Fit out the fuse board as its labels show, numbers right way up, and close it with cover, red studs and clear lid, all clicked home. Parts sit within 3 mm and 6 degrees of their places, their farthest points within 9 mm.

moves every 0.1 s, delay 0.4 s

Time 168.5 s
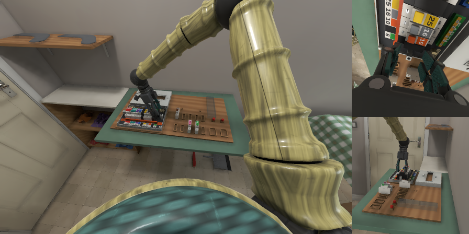C546 R474632393528596497514500599052e547506356 E488546

R547498483e539489488
R547498484e539490487
R548499483499500499500e539491485
R548498483e539492484
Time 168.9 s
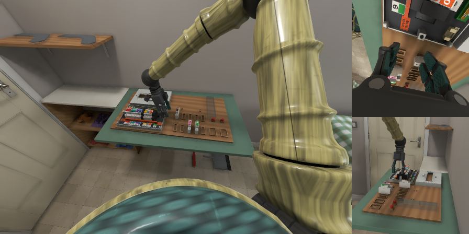C546 R492630387527596497513499599060e562499352 E488546

R548498483e540492482
R547498483e540493481
R543499485
R539499487
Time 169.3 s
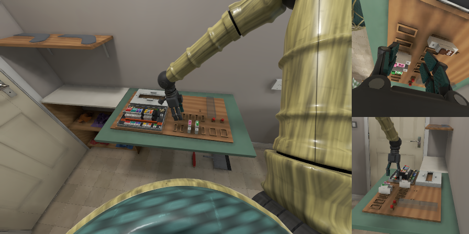C546 R512630380527596497513499599060e580495346 E488546

R529499490
R519499493
R509500497e510502497
Re505503501
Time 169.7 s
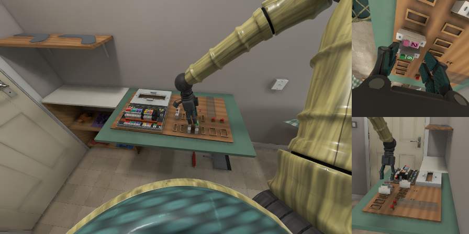C546 R532629373527596497513500599060e597492338 E488546

hold
R500500500
hold
hold
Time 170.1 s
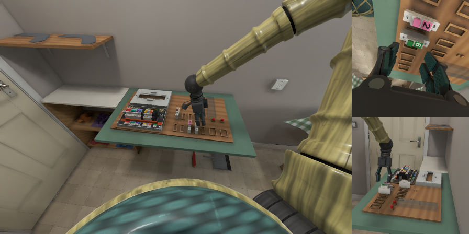C546 R542629370527596497513500599060e605491334 E488546

R499503501
R499506501
R499511501
R500514501
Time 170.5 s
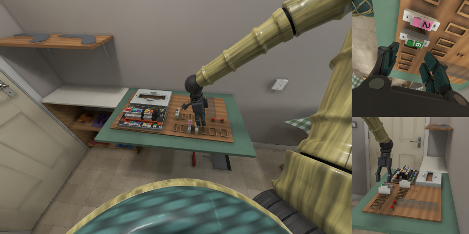C546 R542629370528596496513500599060e605492334 E488546

R500514501500499501500
R500511500
R500506499500500500500
hold
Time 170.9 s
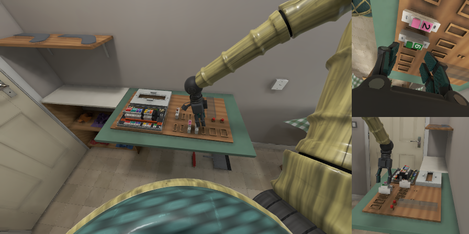C546 R542631370528596496513500599060e604493336 E488546

R499500500
R500500500500500500460
R500500500500500500460
R500500500500500500460
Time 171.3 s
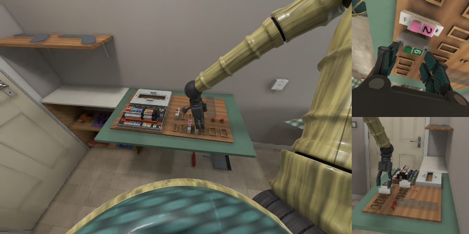C546 R542637370527596496513500599060e602494338 E488546

R499500500500500500460
R500500500500500500490
R500500500500500500490
R500500500500500500490
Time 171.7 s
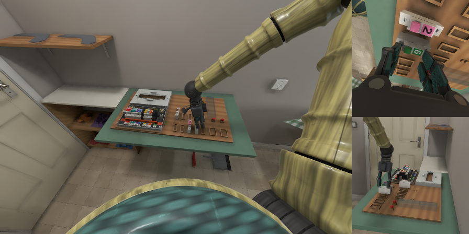C546 R542637371528596496513500599044e602494338 E488546

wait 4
R499495499
R499487500
R498475500e509491486
R495465501e511489483
R486459505e502486485
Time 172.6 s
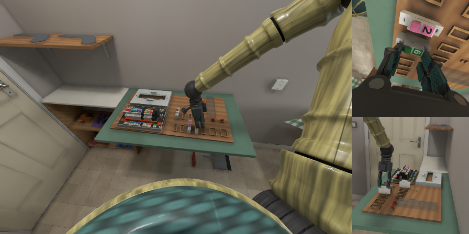C546 R542637371528596496513500599044e602495339 E488546

R474460509e489486491
R462470513e475490502
R455482516e465496512
R451492518e459501518
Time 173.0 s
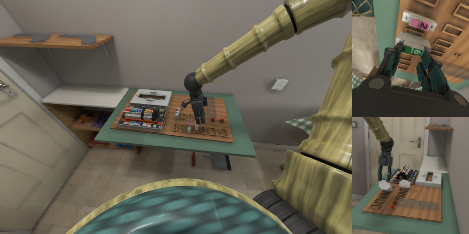C546 R540625371527596496513500599044e605491333 E488546

R450498518e457504520
R450501518e458506520
R450501518501501501500e458508519
R450501518e458510517
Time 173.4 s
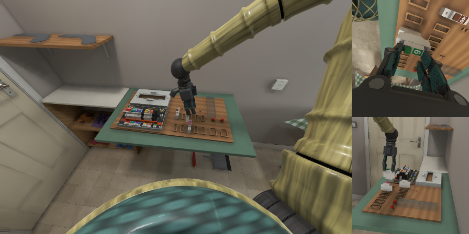C546 R524613377528596496513500599044e596487333 E488546

R450501518e458511515
R450504517e457514515
R453510516e459516516
R466524512e466519517
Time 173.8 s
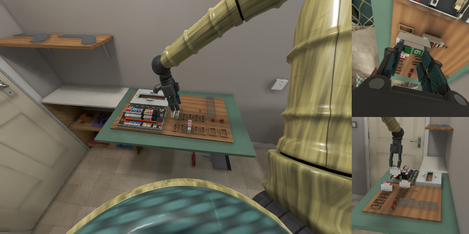C546 R502614384528596496514500599044e577489342 E488546

R480535507e475521516
R491534503e484518513
R496525502
R499515500
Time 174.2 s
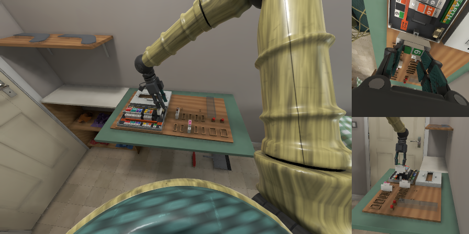C546 R482617391528596496514500599044e558495348 E488546

R500508499
hold
R501501500
hold
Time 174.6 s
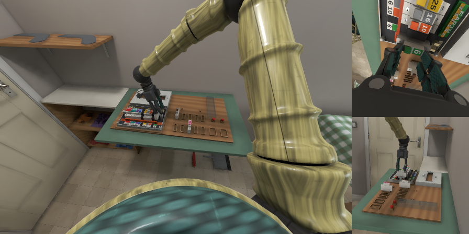C546 R477630393527596496514500599044e550502354 E488546

hold
hold
hold
hold
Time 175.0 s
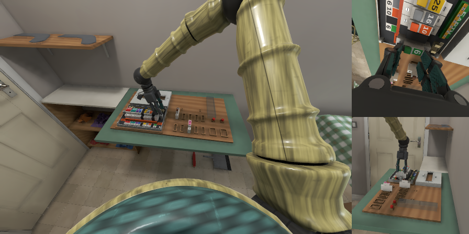C546 R478631393527596496514500599044e549503354 E488546

R500498500
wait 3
R497501500
R495501500
R496501500
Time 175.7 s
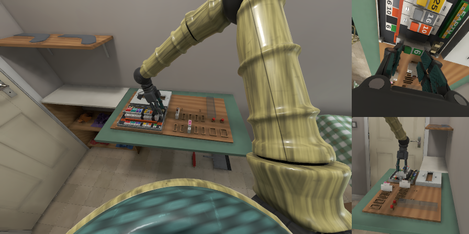C546 R478631393527596496514500599044e549503354 E488546

R499501500
R500502500
R500503500
R500504499
R499505499
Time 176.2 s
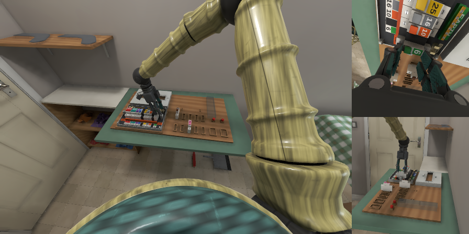C546 R477631393527596496514500599044e548504354 E488546

R499506500500499500500
R500506500
R500504500
hold
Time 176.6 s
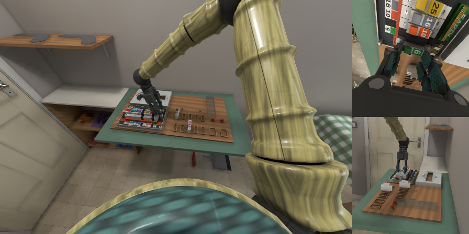C546 R477633393527596496514500599044e548504355 E488546

hold
hold
hold
R500505499
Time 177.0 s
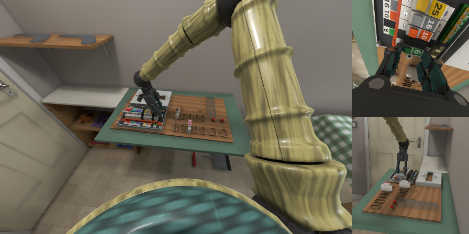C546 R476635393527596496513500599044e547505355 E488546

R500509499
R500513500e497508505
R500515500e497510506
R500516499e496509505
Re495508504
R499515499
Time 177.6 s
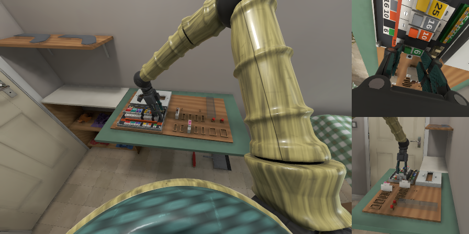C546 R476635393527596497513500599044e546506356 E488546

R499513499
R500512499
R500508499
R500503499
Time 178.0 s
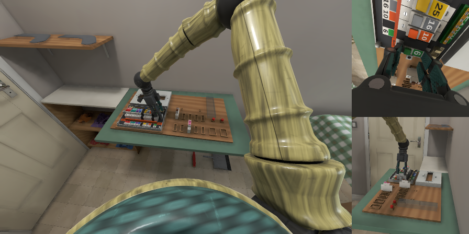C546 R476636393527596497513499599045e547506357 E488546

R500501499
R500499499
hold
hold
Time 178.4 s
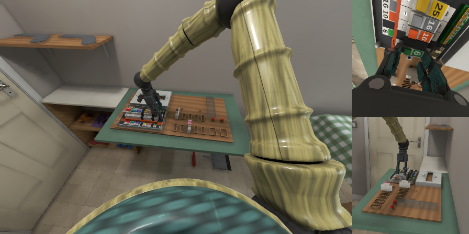C546 R476636393527596497513499599044e547506356 E488546

R500499499499500499510
R500499499499500499508
hold
hold
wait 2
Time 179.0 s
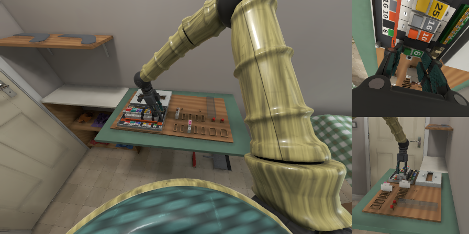C546 R477636393527596497513499599045e547506355 E488546

R499494500
R499487501
R497476505e507492495
R494472512501500502474e508494496
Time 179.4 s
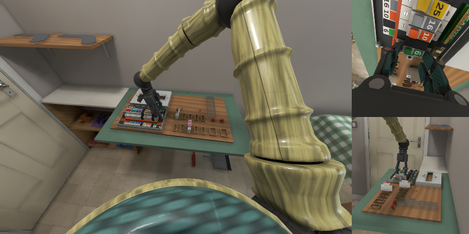C546 R477636393527596496513500599052e547506356 E488546

R486482528501500505500e504505504
R479498541501500507500e499520514
R476509548501500508500
R476512549501500509500
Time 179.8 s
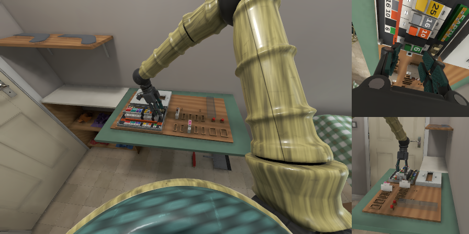C546 R476630394527596496513500599052e548504354 E488546

R476511547502500509500
R476511547502500509500e491534517
R477512545502500508500e491535517
R480512541502500507500
